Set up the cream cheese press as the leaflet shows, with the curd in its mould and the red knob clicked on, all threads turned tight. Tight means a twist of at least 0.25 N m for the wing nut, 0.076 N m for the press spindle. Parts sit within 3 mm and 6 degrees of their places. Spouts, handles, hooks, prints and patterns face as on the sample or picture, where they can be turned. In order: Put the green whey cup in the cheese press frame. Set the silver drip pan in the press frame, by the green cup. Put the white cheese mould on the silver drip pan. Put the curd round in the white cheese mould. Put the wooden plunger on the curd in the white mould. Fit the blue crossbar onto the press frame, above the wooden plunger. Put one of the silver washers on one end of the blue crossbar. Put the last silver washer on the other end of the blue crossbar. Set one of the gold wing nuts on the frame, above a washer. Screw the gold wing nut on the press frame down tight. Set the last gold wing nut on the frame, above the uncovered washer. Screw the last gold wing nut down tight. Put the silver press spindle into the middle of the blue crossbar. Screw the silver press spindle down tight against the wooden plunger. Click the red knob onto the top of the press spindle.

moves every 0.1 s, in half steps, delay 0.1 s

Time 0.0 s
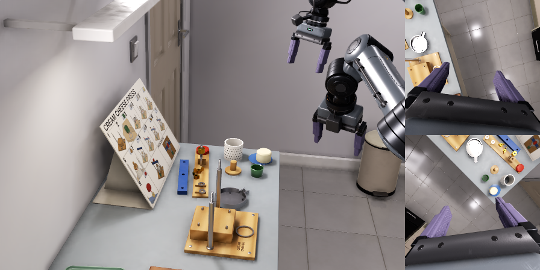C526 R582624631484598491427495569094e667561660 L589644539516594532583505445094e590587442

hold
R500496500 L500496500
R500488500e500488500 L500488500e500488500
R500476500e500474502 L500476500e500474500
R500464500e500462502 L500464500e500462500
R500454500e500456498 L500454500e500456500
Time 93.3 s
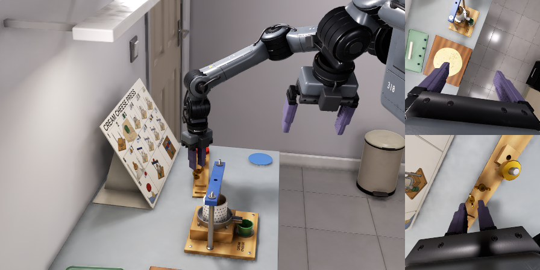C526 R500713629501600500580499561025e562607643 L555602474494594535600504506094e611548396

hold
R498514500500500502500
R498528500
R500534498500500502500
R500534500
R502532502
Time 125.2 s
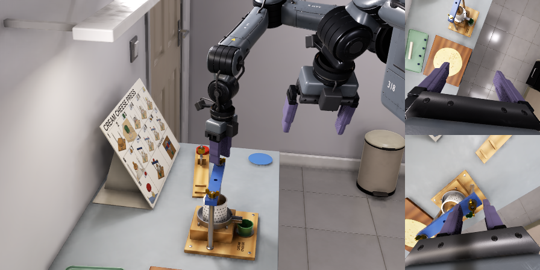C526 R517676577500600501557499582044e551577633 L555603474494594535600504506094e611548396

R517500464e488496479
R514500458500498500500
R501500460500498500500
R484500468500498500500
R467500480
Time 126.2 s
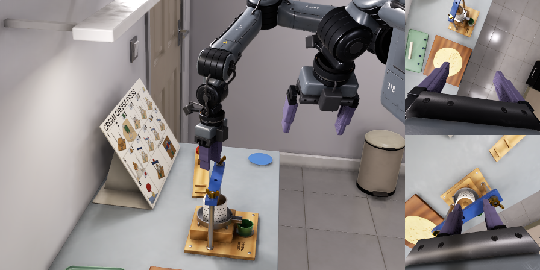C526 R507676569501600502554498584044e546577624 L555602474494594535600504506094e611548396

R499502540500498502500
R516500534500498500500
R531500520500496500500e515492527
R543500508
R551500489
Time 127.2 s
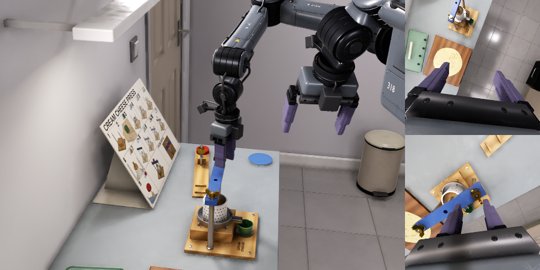C526 R520676569500600502551499586044e548577628 L555602474494594535600504506094e611548396

R470500478
R457500490500498500500
R450500509500498500500
R450500525
R460500537500498500500e504490509
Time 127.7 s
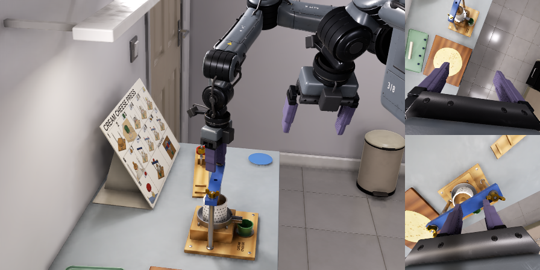C526 R510676567500600502549498587044e545578623 L555602474494594535600504506094e611548396

R478500541
R497500540500498500500
R512500535
R530500524500498500500
R545500508
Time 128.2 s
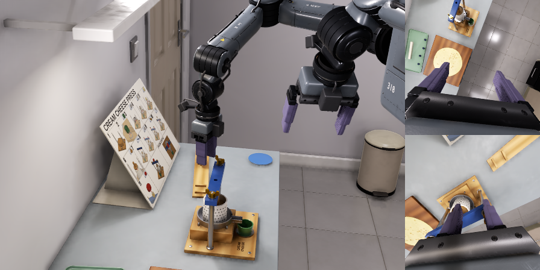C526 R508676576500600501548499588044e549576630 L555602474494594535600504506094e611548396

R552500492500498500500
R551500477500498500500
R539502465500498500500
R524502458500498500500
R506500458500498500500
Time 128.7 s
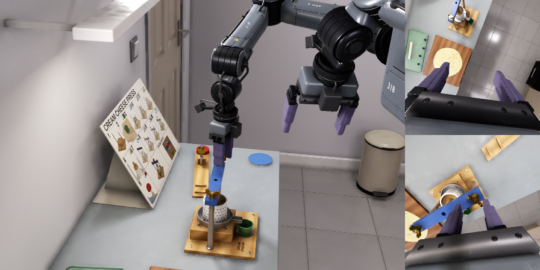C526 R520676572500600501546499589044e549577630 L555603474494594535600504506094e611548396

R488500465500498498500
R470500476
R458500486498498500500
R450500505e493494482
R449500521500496502500
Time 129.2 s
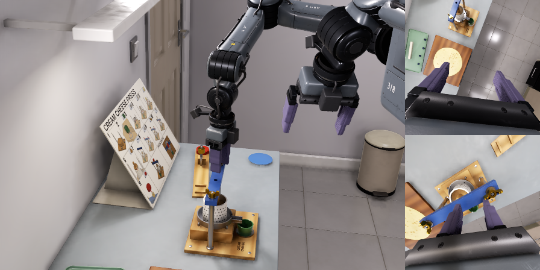C526 R514677565501600501544498590044e545577623 L555602474494594535600504506094e611548396

R459498535
R476500540
R495500540500498500500
R510500534
R528500526
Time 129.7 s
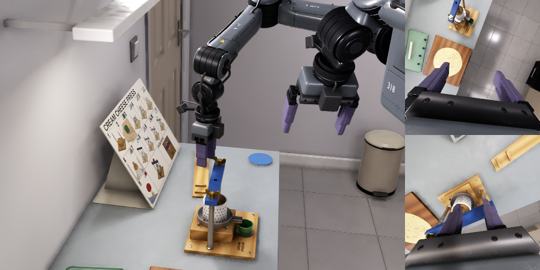C526 R507676574500600501542499591044e548576628 L555602474494594535600504506094e611548396

R542500514502498500500
R552500495
R554502482500498498500
R545502468
R526500460500498500500
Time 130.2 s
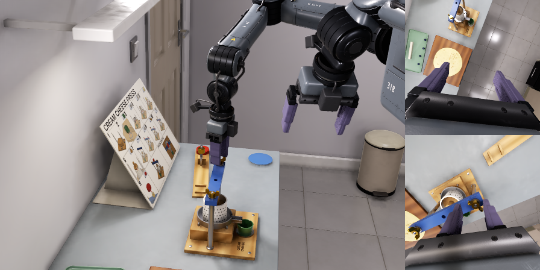C526 R519677574500600502541498591044e550577631 L555602474494594535600504506094e611548396

R506500458e484494468
R491500464500498500500
R472500474498498500500
R458500486498498500500
R451500503500498500500
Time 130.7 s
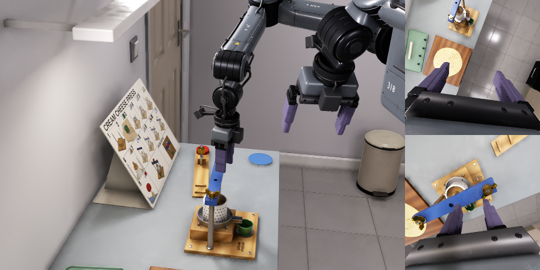C526 R517677565500600501539499592044e546576624 L555603474494594535600504506094e611548396

R448500517
R458500531500498500500
R472500540
R490500541500498502500
R508500536500496502500
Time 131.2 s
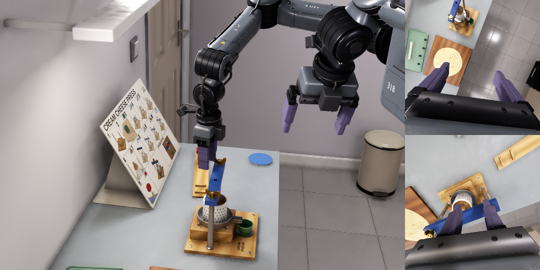C526 R507677572501600501538499592044e547577626 L555602474494594535600504506094e611548396

R528500526
R540500514
R546500492500498498500
R540502481
R521504496e502492502
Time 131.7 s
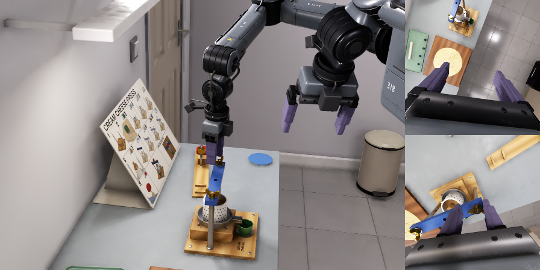C526 R515677575500600501536499593044e550577631 L555602474494594535600504506094e611548396

R505506517500500500500e506496509
R498510520
R499514508
hold
hold
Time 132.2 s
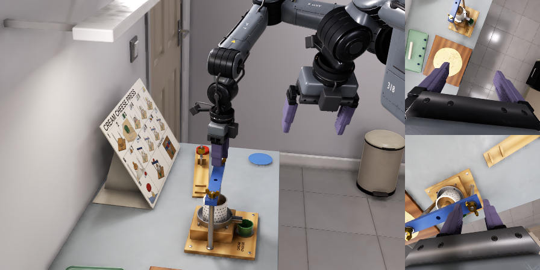C526 R517679577500600501536499593044e550577633 L555602474494594535600504506094e611548396

R500500500
hold
R500500500500500500463
R500500500
hold
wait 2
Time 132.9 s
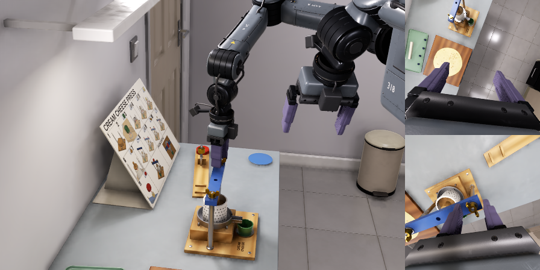C526 R517679577500600501536499593030e550577633 L555602474494594535600504506094e611548396

hold
hold
hold
R500500500500506500500
R500500500500542500500
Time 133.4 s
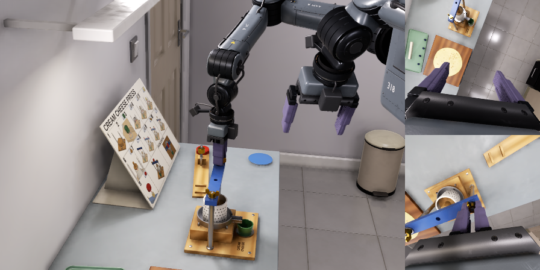C526 R517679577500600501537499593014e550577633 L555602474494594535600504506094e611548396

R500500500500582502500
R500500500500600502500
R500500498502604502500e500510502
R500500498502604502500
R498500498500604502500
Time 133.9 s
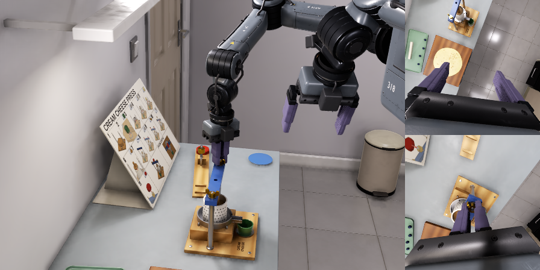C526 R517679577501600501596499529014e551581634 L555602474494594535600504506094e611548396

R498500498500604502500
R498500498500602502500e502510502 Le502500500
R498500498500604502500e500492500
R498500498502604502500
R498500500501604504500e500504500 Le500500502
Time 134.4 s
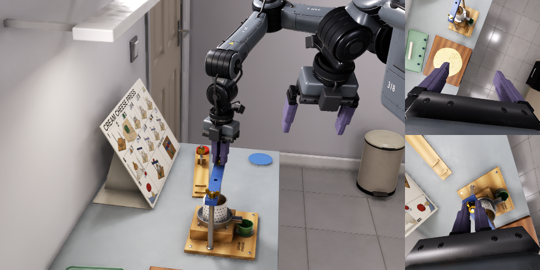C526 R517679577501600501578500437014e551583634 L555602474494594535600504506094e611548396

R498500500501604504500
R496500499502604502500e498496498
R496500499502598502500e497490495
R496500499502562502500
R496500499502524502500
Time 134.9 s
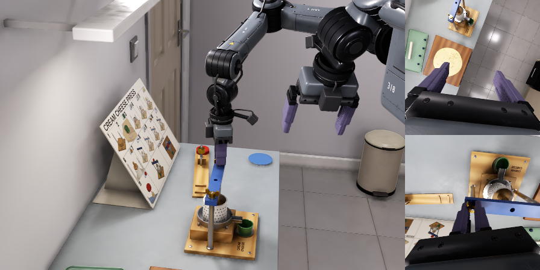C526 R517679577501600501507501400015e551583634 L555603474494594535600504506094e612548396

hold
hold
R496500499500506502530
hold
hold
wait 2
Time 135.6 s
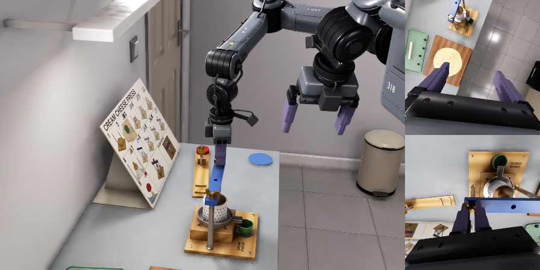C526 R517679577501600501505501400022e551583634 L555603474494594535600504506094e612548396

hold
hold
hold
hold
hold
R502488500
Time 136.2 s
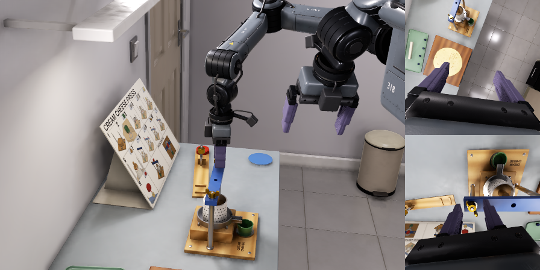C526 R517679577500600501503501400045e551583634 L555602474494594535600504506094e612548396

R499472504
R496456522e512460514
R492446543500500500497e522448526
R487448567500500500497e533446539
R486458585e540466546
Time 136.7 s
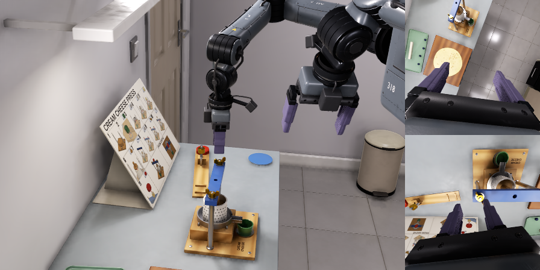C526 R515668586500600501503501400045e556573640 L555602474494594535600504506094e612548396

R485468593e544482549
R484476597
R484484597
R484492599
R484506599500498502500
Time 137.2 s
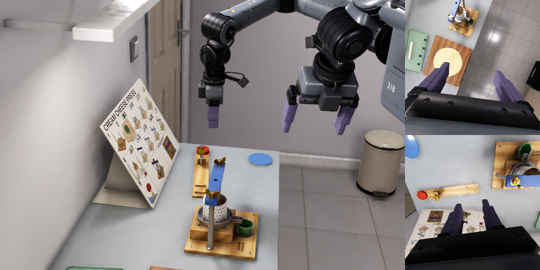C526 R511662612500600501503501400042e567572652 L555602474494594535600504506094e612548396

R484518597500498502497
R487536591e517512515
R487552583
R486564573
R490574563
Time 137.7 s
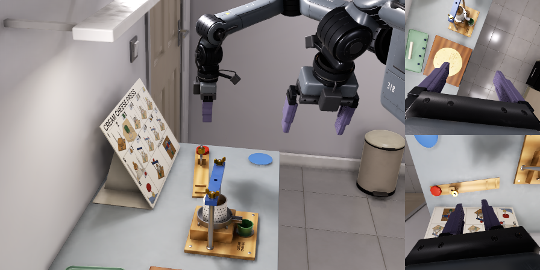C526 R507673636500600500504500400039e572577657 L555602474494594535600504506094e612548396

R489578557
R490578553
R492572545
R495566538
R496552522
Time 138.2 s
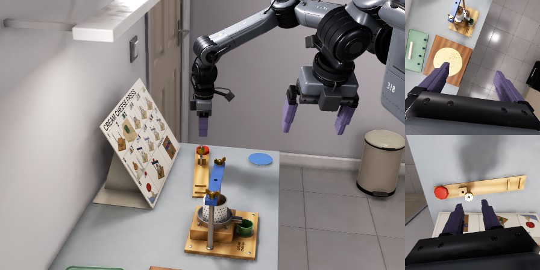C526 R505693650500600500504500400039e568585654 L555602474494594535600504506094e612548396

R499534508
R500516500
R500506500
hold
hold
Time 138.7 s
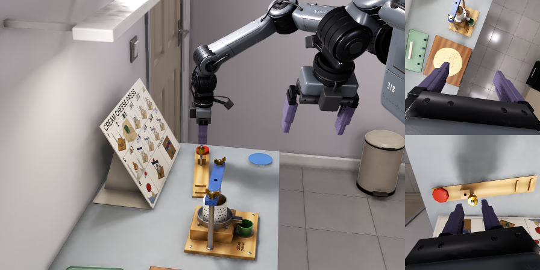C526 R504698651500600500504500400039e567588653 L555602474494594535600504506094e612548396

hold
R500508500
R498520500
R498528498500498500500
R498530498
R500530500
R500528500
